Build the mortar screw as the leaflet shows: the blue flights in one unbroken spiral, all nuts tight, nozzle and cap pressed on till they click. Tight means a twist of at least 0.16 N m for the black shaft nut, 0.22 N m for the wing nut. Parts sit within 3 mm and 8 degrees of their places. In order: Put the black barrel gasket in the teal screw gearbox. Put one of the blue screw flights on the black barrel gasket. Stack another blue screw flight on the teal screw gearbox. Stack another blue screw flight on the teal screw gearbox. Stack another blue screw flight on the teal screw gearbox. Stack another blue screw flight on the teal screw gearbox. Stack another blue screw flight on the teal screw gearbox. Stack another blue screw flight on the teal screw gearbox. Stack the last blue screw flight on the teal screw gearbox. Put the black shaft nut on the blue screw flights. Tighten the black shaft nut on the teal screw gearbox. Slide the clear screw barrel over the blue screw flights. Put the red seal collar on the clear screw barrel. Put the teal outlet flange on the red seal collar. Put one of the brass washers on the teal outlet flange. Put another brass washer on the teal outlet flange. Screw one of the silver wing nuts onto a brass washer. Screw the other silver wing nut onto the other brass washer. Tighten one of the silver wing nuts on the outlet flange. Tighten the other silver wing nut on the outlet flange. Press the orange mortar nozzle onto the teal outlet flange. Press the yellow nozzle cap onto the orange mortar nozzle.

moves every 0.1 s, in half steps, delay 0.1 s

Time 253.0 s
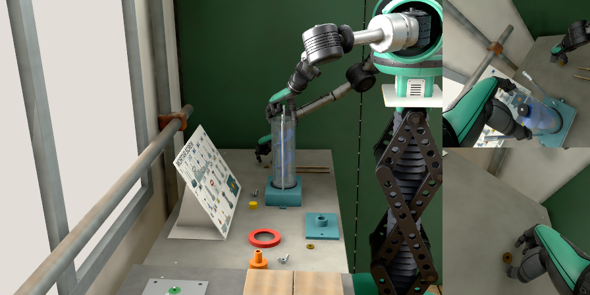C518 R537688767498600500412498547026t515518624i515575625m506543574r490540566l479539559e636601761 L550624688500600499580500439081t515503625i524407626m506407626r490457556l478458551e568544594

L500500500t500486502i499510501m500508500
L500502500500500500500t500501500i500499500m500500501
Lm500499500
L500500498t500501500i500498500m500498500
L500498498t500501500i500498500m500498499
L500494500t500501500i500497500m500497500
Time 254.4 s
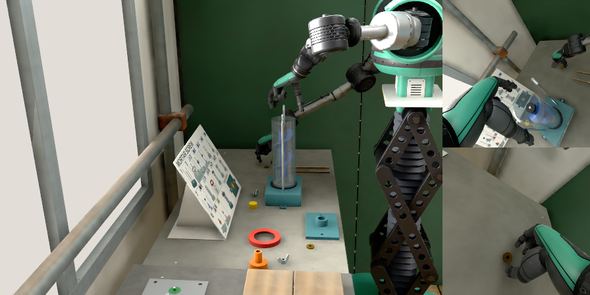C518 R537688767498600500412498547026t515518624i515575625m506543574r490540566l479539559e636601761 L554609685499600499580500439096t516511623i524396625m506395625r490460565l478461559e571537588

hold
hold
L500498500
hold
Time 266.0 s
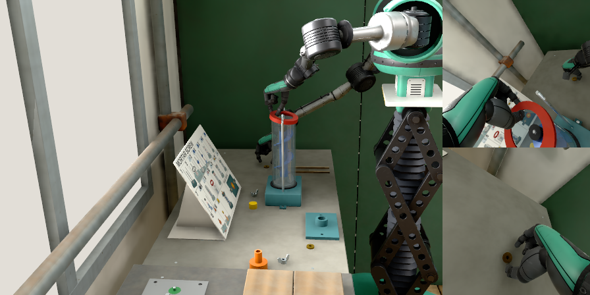C518 R537688767498600500412498547026t515518624i515575625m506543574r490540566l479539559e636601761 L543617694486599510578517440004t516466624i516440625m506455563r490457556l478458550e568541595

L493504506495500495500
L495508505492500492500
L497510503491500490500
L500510500491500490500
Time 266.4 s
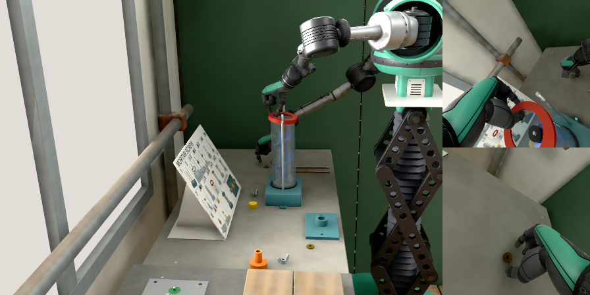C518 R537688767498600500412498547026t515518624i515575625m506543574r490540566l479539559e636601761 L542618695492600505579509439004t516466624i516440625m506455563r490457556l478458550e566540599

L501508498491500490500
L504508499494500491500
L502506500497500495500
hold
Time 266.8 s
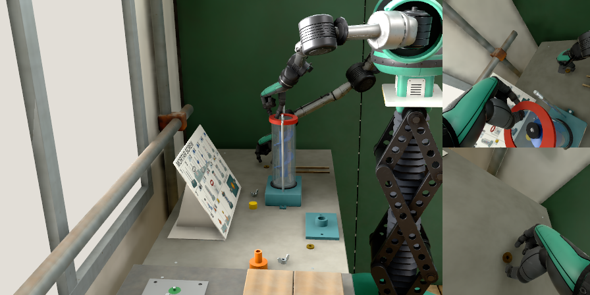C518 R537688767498600500412498547026t515518624i515575625m506543574r490540566l479539559e636601761 L543620695497600500579502439004t516466624i516440625m506455563r490457556l478458550e566539600

hold
hold
Lt501494498i500506498
L500500500t500499500i500501500
Lt500501500i500499500
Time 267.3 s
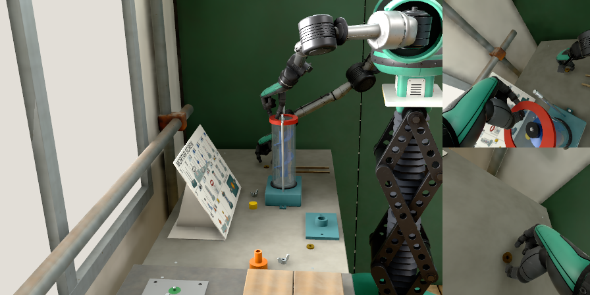C518 R537688767498600500412498547026t515518624i515575625m506543574r490540566l479539559e636601761 L543620695498600500579502439004t516467624i516440625m507455563r490457556l478458550e566539601

Lt500501500i500498500
L502498500t500502500i500498500
L502494500t500503500i500497500
L500480500t500506500i500494500m500500502r500501502l500501501
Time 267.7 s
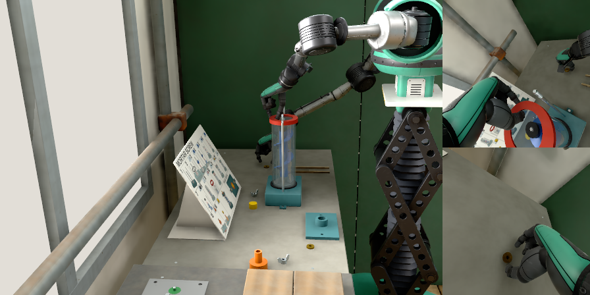C518 R537688767498600500412498547026t515518624i515575625m506543574r490540566l479539559e636601761 L543620695498600500579502439007t515469625i516437626m507455563r490457556l478458550e566539601

L501464498m500501507r500502506l501502505
L507446494t500504500i499497500m500500506r500501505l500502504e506464490
L514438491i499499500m500500506r500501503l501502506
L518444488m500501505r500502504
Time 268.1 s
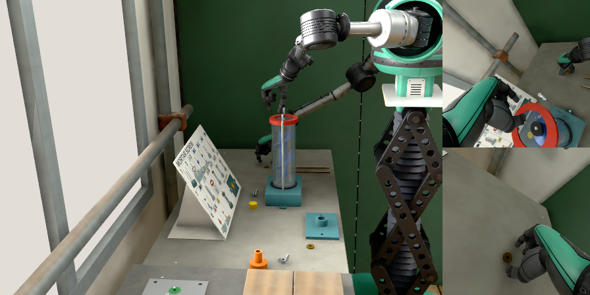C518 R537688767498600500412498547026t515518624i515575625m506543574r490540566l479539559e636601761 L544612694498600500579502439015t515474625i515432626m507456569r490459561l478460555e566535599

L519462485498500499500l501501504
L514480491m500501503r500501503
Lr500500502
hold
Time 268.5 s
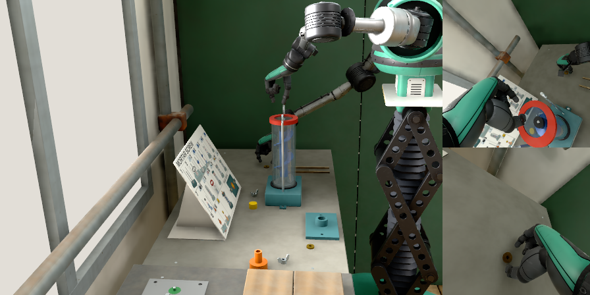C518 R537688767498600500412498547026t515518624i515575625m506543574r490540566l479539559e636601761 L547605691498600499579501439015t515475625i515432626m507457573r490460565l479461559e568530595

Lr500499501
hold
Lt500504501i500494501m499499505
Lt499515502i501484502m499495523
Lt500528501i504472501m498473544
